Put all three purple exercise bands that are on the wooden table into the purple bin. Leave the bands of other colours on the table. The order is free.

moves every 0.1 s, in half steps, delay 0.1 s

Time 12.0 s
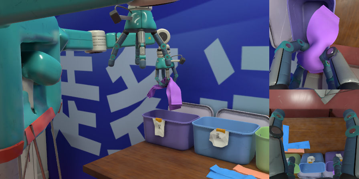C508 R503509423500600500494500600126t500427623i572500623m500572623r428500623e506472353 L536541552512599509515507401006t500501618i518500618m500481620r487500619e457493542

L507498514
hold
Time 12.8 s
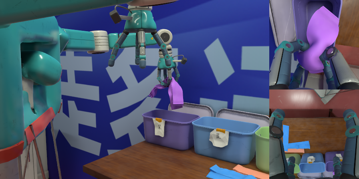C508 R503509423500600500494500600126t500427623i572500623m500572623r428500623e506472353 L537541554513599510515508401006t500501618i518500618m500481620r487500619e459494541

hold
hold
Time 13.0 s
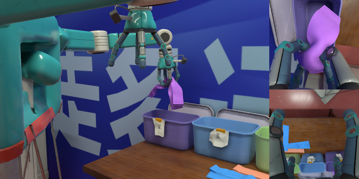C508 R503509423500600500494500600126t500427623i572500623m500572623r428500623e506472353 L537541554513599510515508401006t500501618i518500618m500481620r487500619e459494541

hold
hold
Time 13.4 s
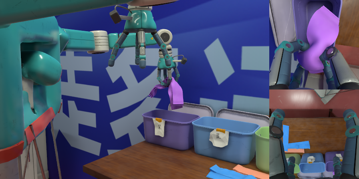C508 R502509423500600500494500600126t500427623i572500623m500572623r428500623e506472353 L537541554513599510515508401006t500501618i518500618m500481620r487500619e459494541

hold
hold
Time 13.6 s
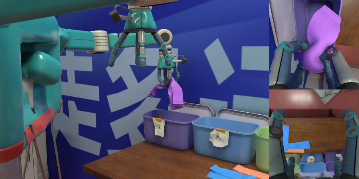C508 R502509423500600500494500600126t500427623i572500623m500572623r428500623e506472353 L537541554513599510515508401006t500501618i518500618m500481620r487500619e459494541

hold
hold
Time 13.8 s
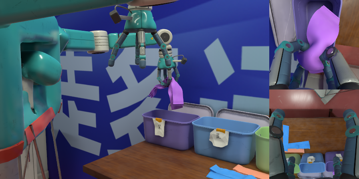C508 R502509423500600500494500600126t500427623i572500623m500572623r428500623e506472353 L537541554513599510515508401006t500501618i518500618m500481620r487500619e459494541

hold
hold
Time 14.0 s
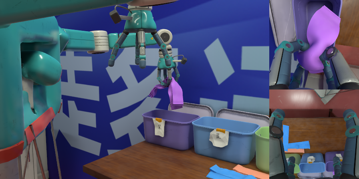C508 R502509423500600500494500600126t500427623i572500623m500572623r428500623e506472353 L537541554513599510515508401006t500501618i518500618m500481620r487500619e459494541

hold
L504510507
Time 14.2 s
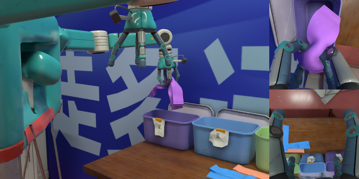C508 R502509423500600500494500600126t500427623i572500623m500572623r428500623e506472353 L537541554513599510515508401006t500501618i518500618m500481620r487500619e459494541

L508526512
L512544514
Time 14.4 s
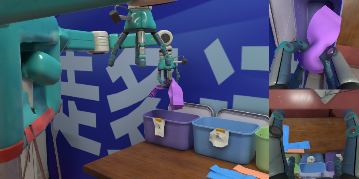C508 R502509423500600500494500600126t500427623i572500623m500572623r428500623e506472353 L538544555512599510515508401006t500501618i518500618m500481620r487500619e460495540

L512556514
L508568512499500498500
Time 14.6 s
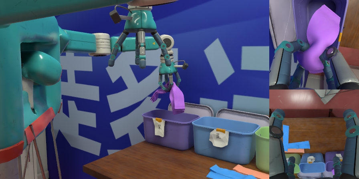C508 R503509423500600500494500600126t500427623i572500623m500572623r428500623e506472353 L540550557512599509515507401006t500501618i518500618m500481620r487500619e462498539

L505580506
L501588502
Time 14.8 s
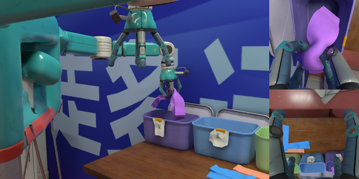C508 R502509423500600500494500600126t500427623i572500623m500572623r428500623e506472353 L540559557513599509515507401006t500501618i518500618m500481620r487500619e463502538

L499588498
L498588496
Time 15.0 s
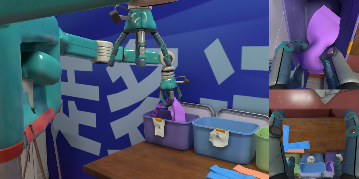C508 R503509423500600500494500600126t500427623i572500623m500572623r428500623e506472353 L541569557513599509515507401006t500501618i518500618m500481620r487500619e464506536

L497588495
L497580495
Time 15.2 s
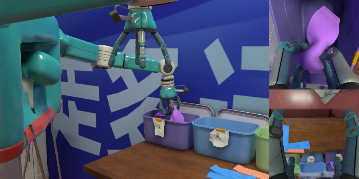C508 R502509423500600500494500600126t500427623i572500623m500572623r428500623e506472353 L540581557513599509515507401006t500501618i518500618m500481620r487500619e465511534

L498572496t500480484
L498560496
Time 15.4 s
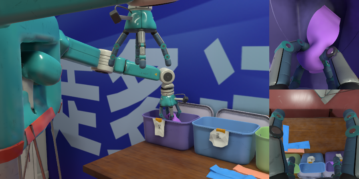C508 R503509423500600500494500600126t500427623i572500623m500572623r428500623e506472353 L541587557513599509515507401006t500501618i518500618m500481620r487500619e467515532

L498548496t500481485i474500484r531500476
L499532498t500494494i484500492m500522487r520500487
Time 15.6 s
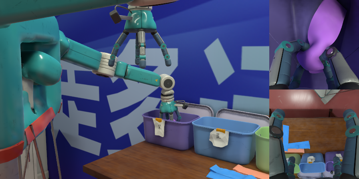C508 R503509423500600500494500600126t500427623i572500623m500572623r428500623e506472353 L541593556513599509515507401006t500501618i518500618m500481620r487500619e468518529

L499520498t500520504i506500502m500498500r494500501
L497508499t500536505i522500504m500479502r473500503
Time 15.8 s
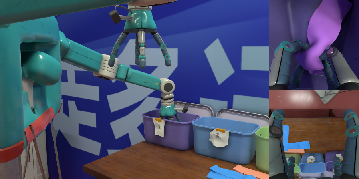C508 R503509423500600500494500600126t500427623i572500623m500572623r428500623e506472353 L541596556513599509515507401012t500505619i522500619m500479621r485500620e469520528

Lt500540504i523500504m500476502r470500503
Lt500532500i522500502m500477501r472500501
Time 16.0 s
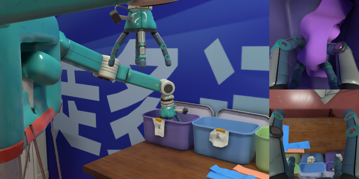C508 R503509423500600500494500600126t500427623i572500623m500572623r428500623e506472353 L541596556513599509515507401053t500532624i536500623m500465623r467500623e469520528

Lt500513499i510500500m500488500r485500500
Lt500502500i502500500m500497500r497500500
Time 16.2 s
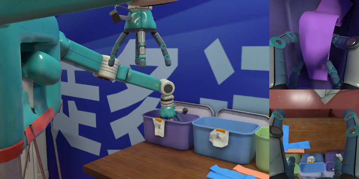C508 R502509423500600500494500600126t500427623i572500623m500572623r428500623e506472353 L541596556513599509515507401078t500546623i546500623m500454623r453500623e469520528

hold
Lm500502500r503500500
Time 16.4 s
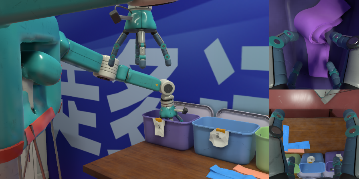C508 R502509423500600500494500600126t500427623i572500623m500572623r428500623e506472353 L541596556513599509515507401076t500544623i545500623m500455623r454500623e469520528

L500494500t500507500i507500500m500494500r494500500
L500486500
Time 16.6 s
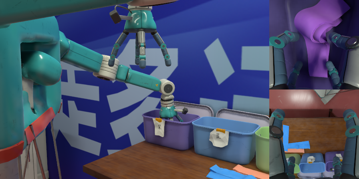C508 R502509423500600500494500600126t500427623i572500623m500572623r428500623e506472353 L541596556513599509515507401077t500546623i545500623m500454623r454500623e469520528

L500474500m500494500
L498458501
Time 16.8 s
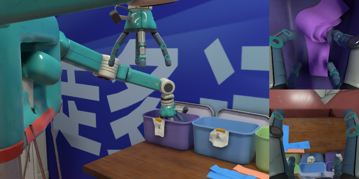C508 R503509423500600500494500600126t500427623i572500623m500572623r428500623e506472353 L541594556513599509515507401087t500551623i550500623m500450623r450500623e469519529

L498442501
L499428498
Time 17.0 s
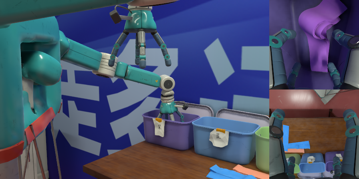C508 R502509423500600500494500600126t500427623i572500623m500572623r428500623e506472353 L541588556513599509515507401089t500551623i551500623m500449623r449500623e467516531

L499418498
L500410500
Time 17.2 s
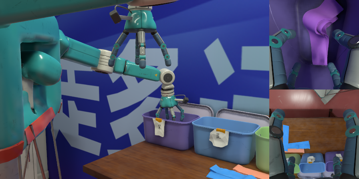C508 R502509423500600500494500600126t500427623i572500623m500572623r428500623e506472353 L541580556513599509515507401089t500551623i551500623m500449623r449500623e465511534

L496406497
L492406488
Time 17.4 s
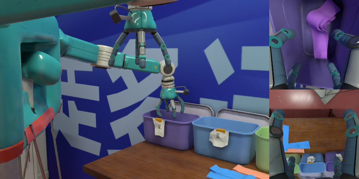C508 R503509423500600500494500600126t500427623i572500623m500572623r428500623e506472353 L541570556513599509515507401089t500551623i551500623m500449623r449500623e463506537

L485410479
L475416468
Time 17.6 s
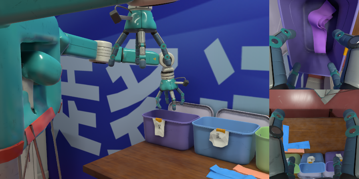C508 R503509423500600500494500600126t500427623i572500623m500572623r428500623e506472353 L539560554513599509515507401089t500551623i551500623m500449623r449500623e461502539

L472426463e468470521
L472440463e474480515
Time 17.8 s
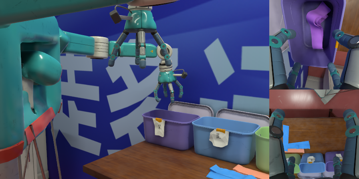C508 R502509423500600500494500600126t500427623i572500623m500572623r428500623e506472353 L535551548513599509515507401089t500551623i551500623m500449623r449500623e457498542

L477456469e479484511
L482466478e484484508
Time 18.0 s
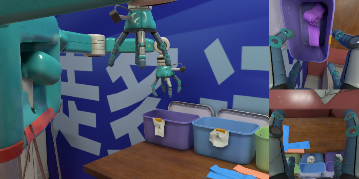C508 R502509423500600500494500600126t500427623i572500623m500572623r428500623e506472353 L533547546513599509515507401089t500551623i551500623m500449623r449500623e454496543

L487478484
L494488492
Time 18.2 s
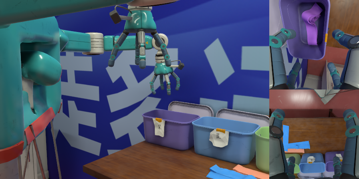C508 R502509423500600500494500600126t500427623i572500623m500572623r428500623e506472353 L532545544513599509515507401089t500551623i551500623m500449623r449500623e453495544

hold
hold
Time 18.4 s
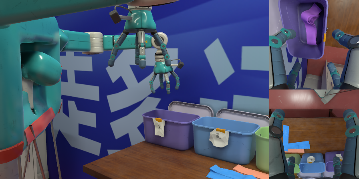C508 R502509423500600500494500600126t500427623i572500623m500572623r428500623e506472353 L532545544513599509515507401089t500551623i551500623m500449623r449500623e453494544

hold
hold
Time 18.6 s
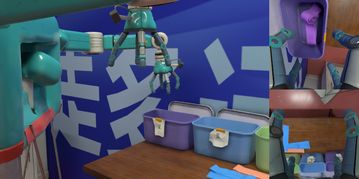C508 R502509423500600500494500600126t500427623i572500623m500572623r428500623e506472353 L532545544513599509515507401089t500551623i551500623m500449623r449500623e453494544

hold
hold
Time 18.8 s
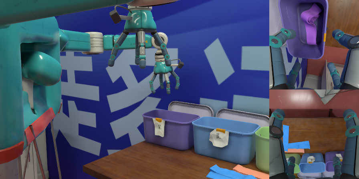C508 R502509423500600500494500600126t500427623i572500623m500572623r428500623e506472353 L532545544513599509515507401089t500551623i551500623m500449623r449500623e453495544

hold
hold
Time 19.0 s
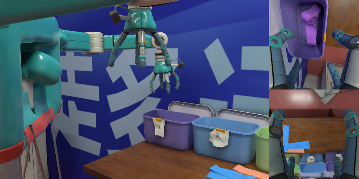C508 R502509423500600500494500600126t500427623i572500623m500572623r428500623e506472353 L532545544513599509515507401089t500551623i551500623m500449623r449500623e453495544

done
